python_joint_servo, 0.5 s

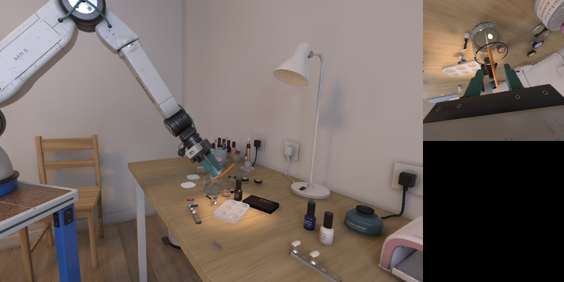R joints 49 36 110 -92 23 134, 612 -597 842, 5 -65 -76, 99 -8 13, 46. Camera -126 -770 1079, 95 25 -17, 26 -97 2
arm.servo_j([0.857, 0.623, 1.928, -1.608, 0.401, 2.331])
arm.gripper.move(0.046)

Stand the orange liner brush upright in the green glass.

arm.servo_j([0.827, 0.529, 1.992, -1.502, 0.412, 2.247])
